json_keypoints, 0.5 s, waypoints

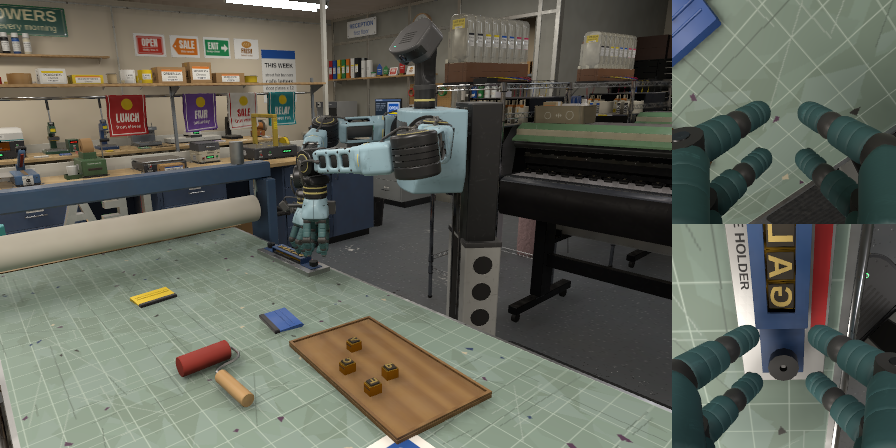R 403 61 66, 0 -1 -100, -79 -61 0, 30, tips 19 -23 131, 19 23 131, -19 23 131, -19 -23 131. L 368 279 138, 0 0 -100, -11 -99 0, 17, tips 18 16 131, 19 -17 131, -19 -16 131, -19 16 131. Base. Camera 318 1440 514, 0 -97 -26, -100 1 -3
{"right": {"points": [402.2, 62.1, 186.3, 422.5, 76.8, 66.2, 382.5, 46.0, 66.3], "thumb": [18.9, -23.4, 131.1], "index": [18.6, 23.2, 131.2], "middle": [-18.6, 23.4, 131.1], "ring": [-18.6, -23.3, 131.0]}, "left": {"points": [367.9, 279.2, 258.3, 365.9, 260.9, 138.3, 369.8, 297.4, 138.3], "thumb": [18.4, 16.4, 131.2], "index": [18.6, -16.5, 131.1], "middle": [-18.6, -16.2, 131.1], "ring": [-18.6, 16.1, 130.9]}, "base": [0.0, 0.0, 0.000]}

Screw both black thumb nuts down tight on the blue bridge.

{"right": {"points": [388.0, 79.8, 178.7, 399.8, 101.8, 58.7, 375.4, 58.0, 58.7], "thumb": [18.9, -24.0, 131.2], "index": [18.6, 23.5, 131.2], "middle": [-18.6, 22.8, 131.6], "ring": [-18.6, -24.0, 131.2]}, "left": {"points": [368.1, 279.0, 258.3, 366.0, 260.6, 138.3, 369.9, 297.3, 138.3], "thumb": [18.5, 16.7, 130.9], "index": [18.6, -16.7, 131.6], "middle": [-18.6, -16.9, 130.6], "ring": [-18.6, 15.6, 130.5]}}
